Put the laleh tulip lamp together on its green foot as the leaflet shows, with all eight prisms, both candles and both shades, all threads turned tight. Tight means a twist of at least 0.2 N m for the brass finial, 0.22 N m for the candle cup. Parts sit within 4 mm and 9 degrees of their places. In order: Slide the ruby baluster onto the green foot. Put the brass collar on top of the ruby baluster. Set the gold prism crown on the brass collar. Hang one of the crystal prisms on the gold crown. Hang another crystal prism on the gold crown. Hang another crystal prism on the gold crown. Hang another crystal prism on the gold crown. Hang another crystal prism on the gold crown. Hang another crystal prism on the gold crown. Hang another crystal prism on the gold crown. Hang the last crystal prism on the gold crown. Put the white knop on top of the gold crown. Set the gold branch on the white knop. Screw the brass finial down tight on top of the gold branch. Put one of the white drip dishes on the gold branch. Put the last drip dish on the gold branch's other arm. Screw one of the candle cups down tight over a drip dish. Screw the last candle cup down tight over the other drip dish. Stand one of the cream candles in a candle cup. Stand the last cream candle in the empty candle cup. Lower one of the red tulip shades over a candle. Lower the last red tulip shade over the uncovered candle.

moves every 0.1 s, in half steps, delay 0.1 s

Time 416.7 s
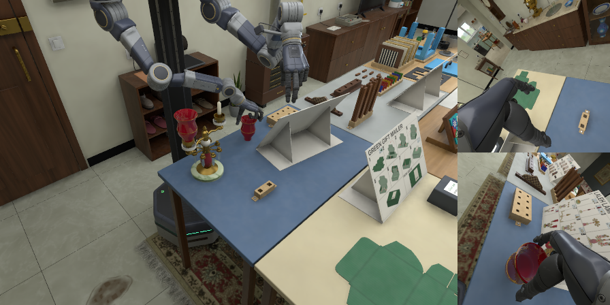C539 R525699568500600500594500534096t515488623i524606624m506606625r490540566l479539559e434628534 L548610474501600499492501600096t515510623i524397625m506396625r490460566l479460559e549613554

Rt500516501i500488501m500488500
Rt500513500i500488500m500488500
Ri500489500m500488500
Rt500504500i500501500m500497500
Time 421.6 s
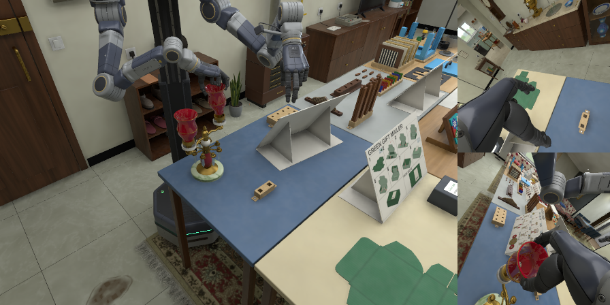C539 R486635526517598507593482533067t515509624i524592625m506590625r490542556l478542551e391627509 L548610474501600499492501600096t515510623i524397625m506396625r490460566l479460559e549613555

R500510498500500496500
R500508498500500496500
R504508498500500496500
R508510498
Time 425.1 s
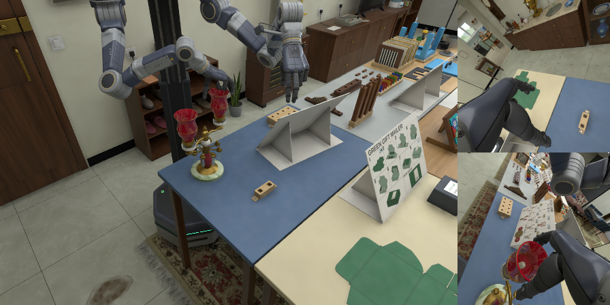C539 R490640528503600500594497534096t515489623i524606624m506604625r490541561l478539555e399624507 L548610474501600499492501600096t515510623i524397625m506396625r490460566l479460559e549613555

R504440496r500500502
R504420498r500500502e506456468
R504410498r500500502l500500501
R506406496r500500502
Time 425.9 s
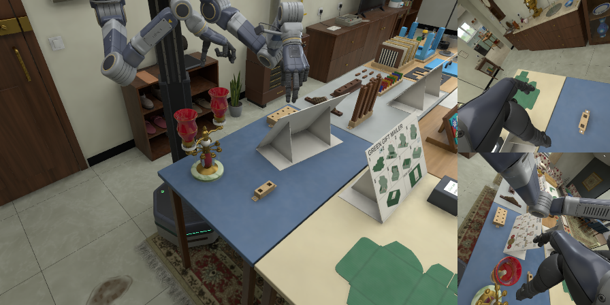C539 R490605527503600500594497534096t515489623i524605625m506604625r490541565l479539559e410604497 L548610474501600499492501600096t515510623i524397625m506396625r490460566l479460559e549613555

R506484496
hold
R504500498
hold
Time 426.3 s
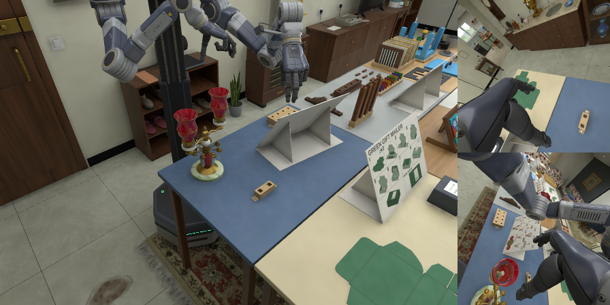C539 R490601527503600500594497534096t515489623i524605625m506604625r490540566l479539559e412601497 L548610474501600499492501600096t515510623i524397625m506396625r490460566l479460559e549613555

hold
R506502496
hold
hold
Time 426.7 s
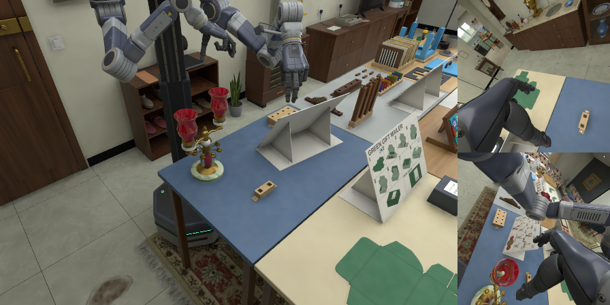C539 R490601528503600500594497534096t515489623i524605625m506604625r490540566l479539559e412601497 L548610474501600499492501600096t515510623i524397625m506396625r490460566l479460559e549613555

hold
hold
hold
hold
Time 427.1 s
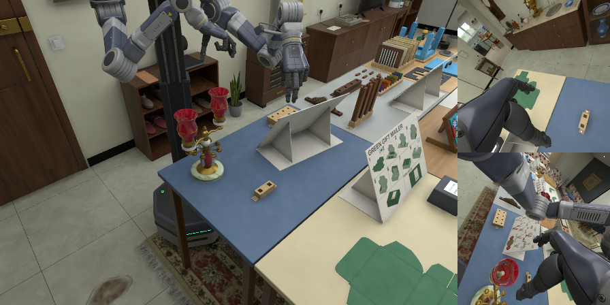C539 R490601527503600500594497534096t515489623i524605625m506604625r490540566l479539559e412601497 L548610474501600499492501600096t515510623i524397625m506396625r490460566l479460559e549613555

done
